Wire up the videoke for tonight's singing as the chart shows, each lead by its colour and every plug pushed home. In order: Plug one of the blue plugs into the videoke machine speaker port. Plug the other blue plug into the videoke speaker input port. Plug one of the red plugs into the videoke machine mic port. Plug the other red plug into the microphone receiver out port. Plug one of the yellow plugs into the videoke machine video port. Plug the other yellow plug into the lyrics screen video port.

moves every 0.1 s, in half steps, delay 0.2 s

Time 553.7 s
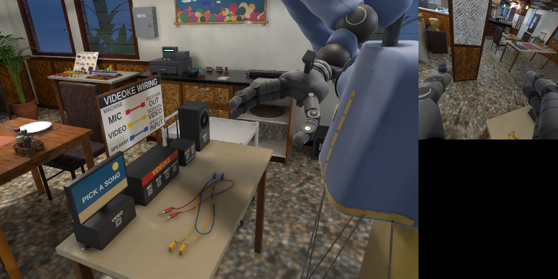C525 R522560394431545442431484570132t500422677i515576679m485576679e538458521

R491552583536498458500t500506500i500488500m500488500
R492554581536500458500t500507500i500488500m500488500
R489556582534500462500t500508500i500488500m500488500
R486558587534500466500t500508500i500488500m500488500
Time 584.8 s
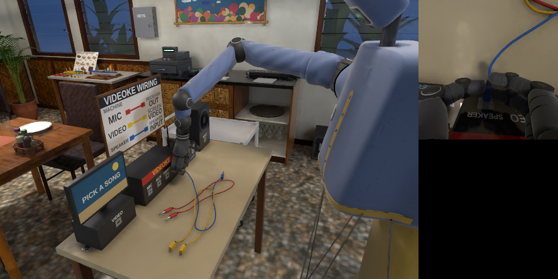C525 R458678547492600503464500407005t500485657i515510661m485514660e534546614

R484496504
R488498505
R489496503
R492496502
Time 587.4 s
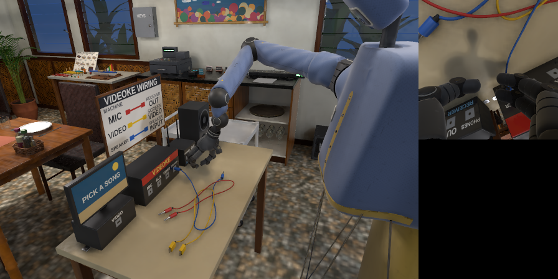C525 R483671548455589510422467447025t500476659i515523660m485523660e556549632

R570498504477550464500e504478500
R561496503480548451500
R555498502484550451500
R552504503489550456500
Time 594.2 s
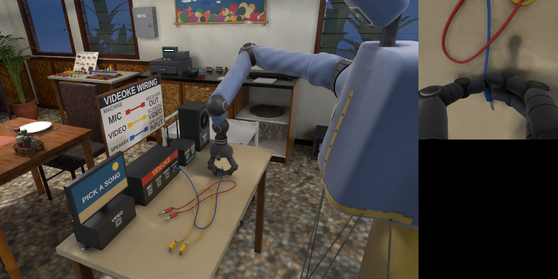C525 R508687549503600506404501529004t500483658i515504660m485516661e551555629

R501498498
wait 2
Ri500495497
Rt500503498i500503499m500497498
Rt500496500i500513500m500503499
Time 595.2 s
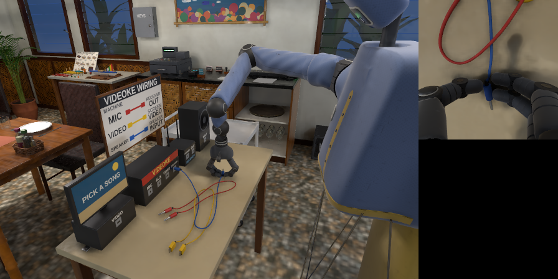C525 R508688549502600506404500529021t500477659i515520660m485521660e551556630

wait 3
R501496498
R501488498
R502480501500496500500
R502476508499486502500e519482511
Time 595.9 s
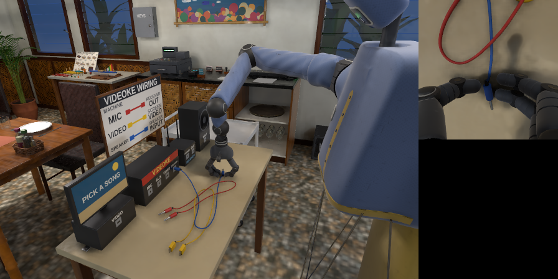C525 R508687549502600506404500529025t500476658i515523660m485523660e551555630

R504474516499478502500
R504472521500474500500
R503472523498472499500
R503472523498472499500
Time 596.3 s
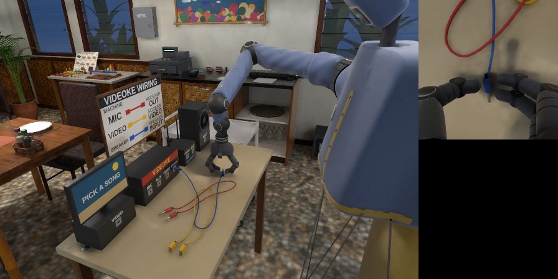C525 R508683552501600506402500518025t500476658i515523660m485523660e556551632

R502476520500476500500
R501484510
R502494501500496500500
hold
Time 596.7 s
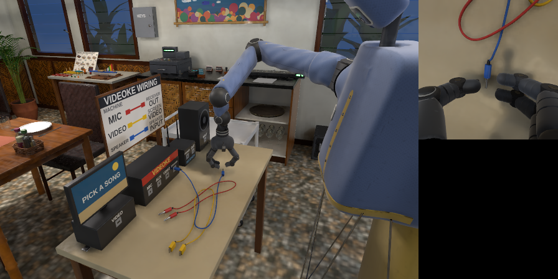C525 R509678557500600505400500499025t500476658i515523660m485523660e561549636

hold
R502508485500502500500
R502518476502506501500
R502524473503506499500
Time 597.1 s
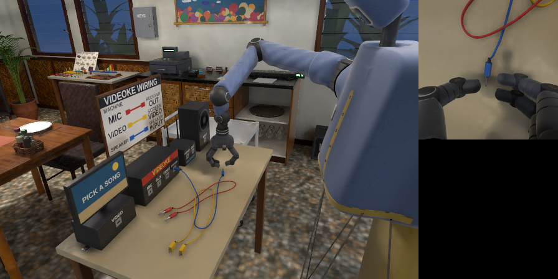C525 R509678557500600505400500499025t500476658i515523660m485523660e561549635

R500526477503506499500e475514488
R502530485502506501500e481516489
R503532490502506501500
R501526494
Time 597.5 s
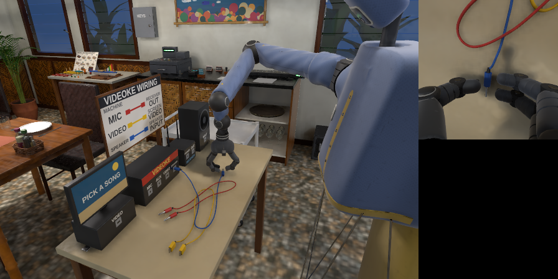C525 R509685552501600507400500504025t500476658i515523660m485523660e554552631

R500520496
R502510497
Ri500500502
Rt500499501
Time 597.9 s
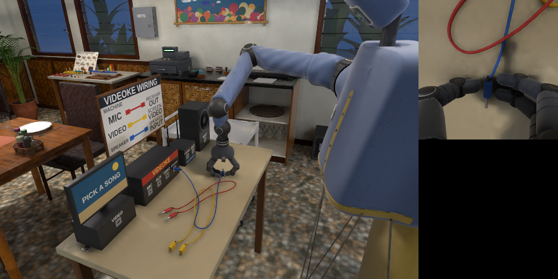C525 R509689551500600507400500506024t500476658i515523658m485523660e553555631

hold
Rt500504501i500498502m500496500
Ri500497502m500495500
hold
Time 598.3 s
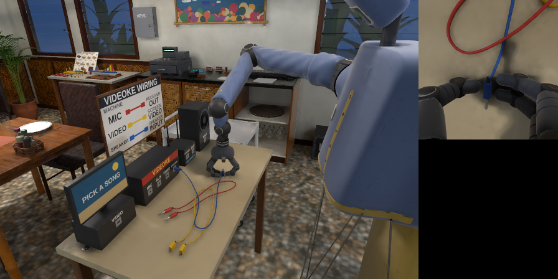C525 R509689551500600506400500506021t500478658i515522659m485521660e553556631

Rt500503500i500496501m500495500
Rm500495500
Rt500503500i500497501m500495500
Rt500503501i500497502m500495500
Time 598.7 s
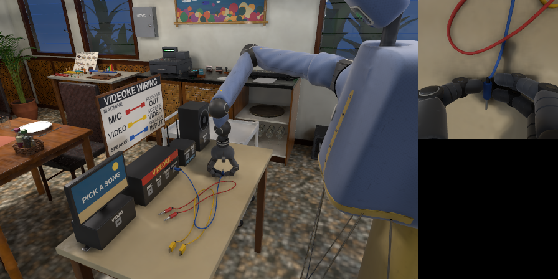C525 R509689551500600506400500506014t500481658i515518658m485516660e553556631

Rt500498501i500497502m500501500
Ri500497502
Ri500496501
Ri500496501
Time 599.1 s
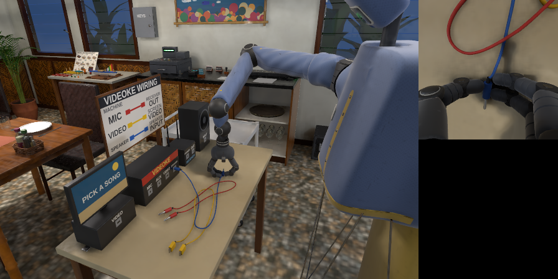C525 R509689551500600506400500506012t500481658i515516659m485516660e553555631

Ri500496501
Ri500496501
hold
Ri500496501
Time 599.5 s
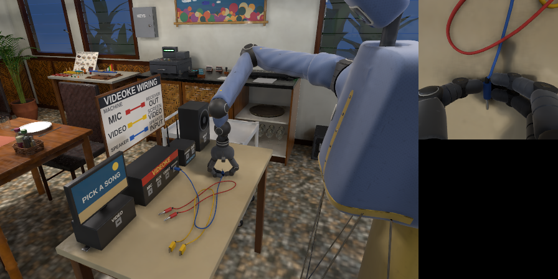C525 R509689551500600506400500506012t500480658i515512659m485516660e553556631

hold
Ri500496501
Ri500496501
Ri500496501
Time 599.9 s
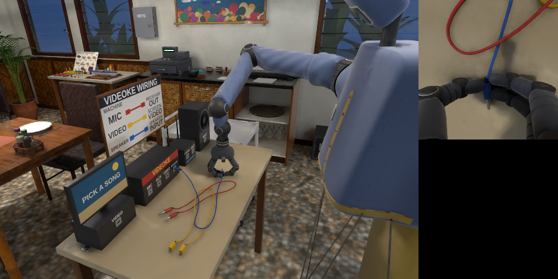C525 R509689551500600506400500506011t500480658i515510659m485516660e553555631

Ri500496501
Ri500496501
Ri500496501
Ri500496501
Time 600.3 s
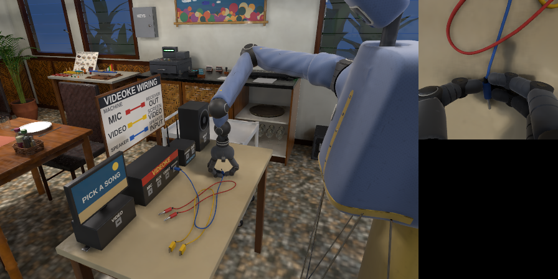C525 R509689551500600506400500506011t500479658i515508659m485516660e553555631

Rt500507498i500497499m500495498
Rt500513494i500493495m500491495
Rt500517491i500489493m500487493
R503502499
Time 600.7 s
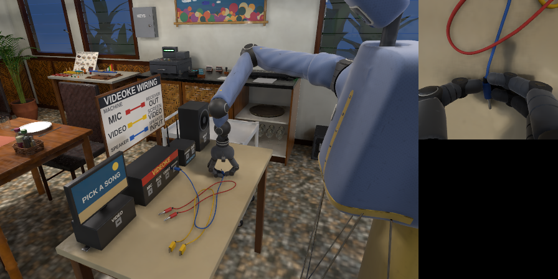C525 R509689551500600506400500506007t500482658i515507659m485515659e553556631

R503494499
R503486499
R501474498i500488494
R499464497
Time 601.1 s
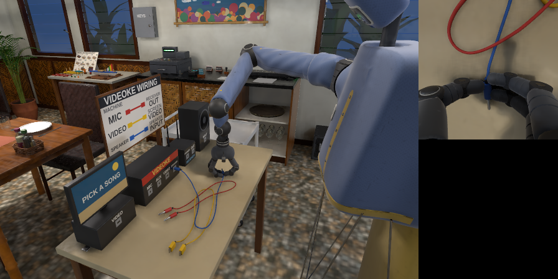C525 R509688551500600507400500506006t500483658i515507659m485515659e553555631

R502460497
R501460498
R501472498e506484501
Re503490502
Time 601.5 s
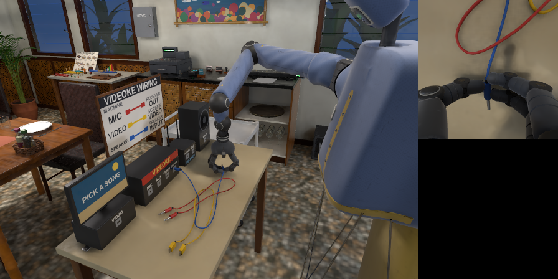C525 R509681551500600507400500506006t500482658i515507659m485515659e555551632

hold
hold
hold
hold
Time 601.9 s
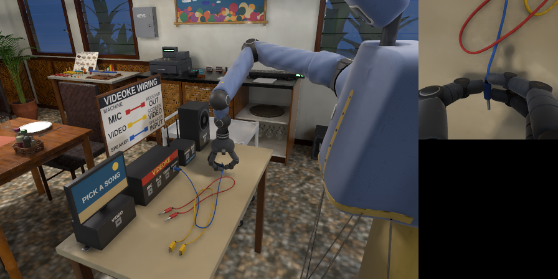C525 R509680551500600507400500506006t500482658i515507659m485515659e554549631

R500478512500492500500
R500462528501480503500
R503468550507470520500
R506488569514466539500
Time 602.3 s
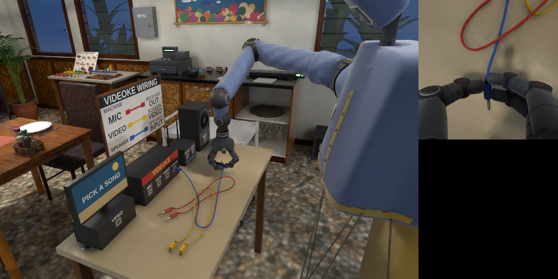C525 R508675555497600507400497496006t500482658i515507659m485515659e558547634

R509500572523466548500e610530557
R508504570531470550500e603540549
R507504571535472546500e602544543
R506506580541472538500e614556543
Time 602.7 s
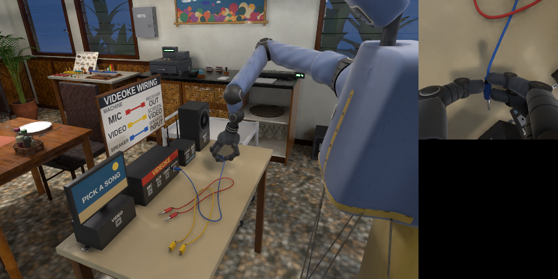C525 R509675569466592517408471472006t500482658i515507659m485515659e579552645

R508504593538472518500e636564545
R510500606535472495500e633546534
R508498605521470473500e611512523
R504496595504470454500e571484514
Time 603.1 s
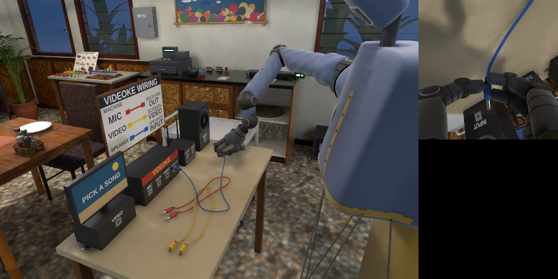C525 R509676590450581531421471446006t500482658i515507659m485515659e603562652

R502494584487472446500e546486508
R499490576478474446500t500515492m500488494
R497494577476470449500
R489496582477464456500
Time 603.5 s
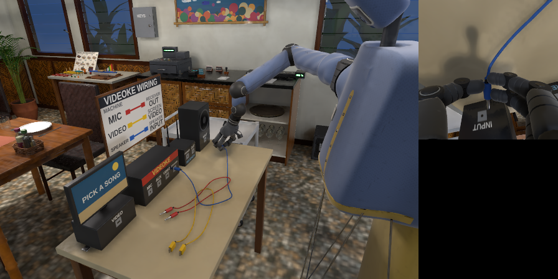C525 R511676611480597514431497428006t500483658i515507659m485515659e614559654

R476502572482468471500
R467508552491478488500
R472508528499488497500
hold
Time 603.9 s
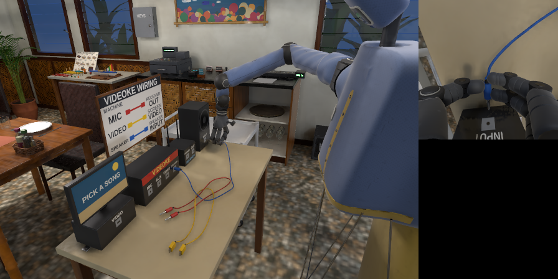C525 R507678624495600501446498416006t500483658i515507660m485515659e609557653

R498496499
hold
hold
hold
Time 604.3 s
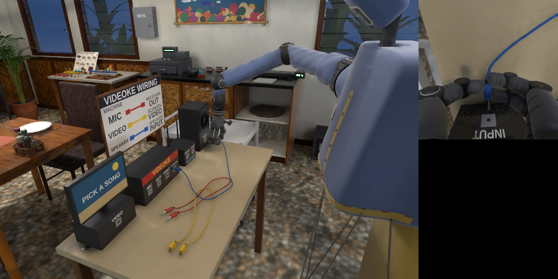C525 R505678625495600502448499415006t500483658i515507660m485515659e607557653

hold
hold
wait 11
R495496504e494494499
R488496509
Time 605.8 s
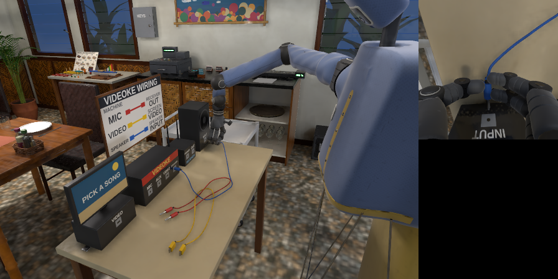C525 R505678625495600502448499415005t500483658i515507660m485515659e607557653

R483496509
R486496508
R487496506
R488496505
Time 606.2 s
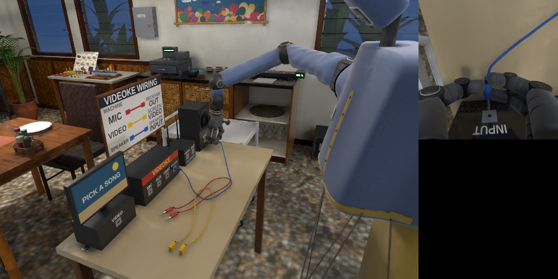C525 R501678628495600502447499415006t500483658i515507660m485515659e604556652

R489496503501500498500
R489496503
R489496503500500500500
R492496502
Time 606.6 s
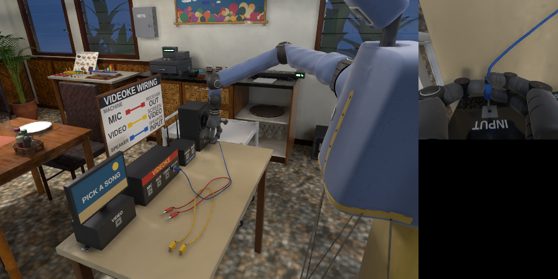C525 R499679629496600502447500415006t500483658i515507660m485515659e601556652

R495494501
hold
hold
hold
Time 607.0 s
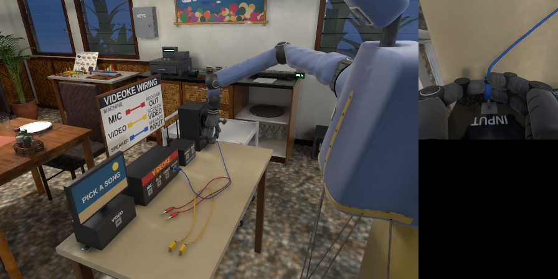C525 R497678629496600502448499415006t500483658i515507660m485515659e600556652

R495496501
R486496504
R483498506
R484496507
R487496506
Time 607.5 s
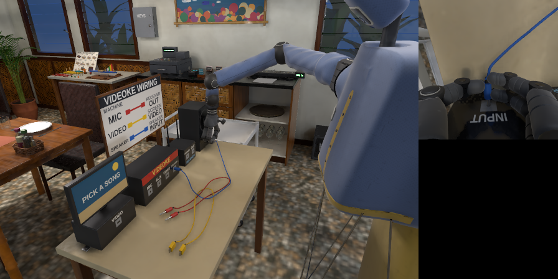C525 R495678630496600502448499415006t500483658i515507660m485515659e598556651

R487496506
hold
R492496502
hold
